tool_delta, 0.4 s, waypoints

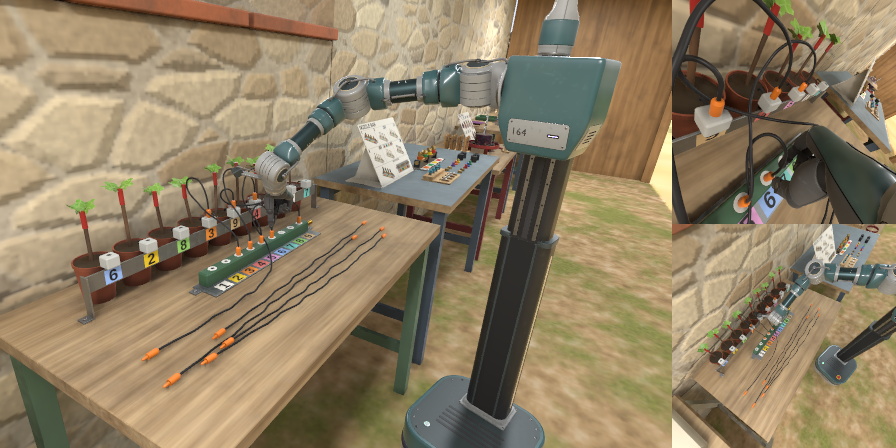R -169 463 1160, -5 100 1, 8 0 100, 5, tips 15 32 124, 16 61 125, 6 44 73, -10 41 63, -22 39 57. Base. Camera 558, 2 37 93, 100 -6 0

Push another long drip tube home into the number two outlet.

R484483470500492532506t500496500i499504500m500500502r500500502l500500502 B500500500
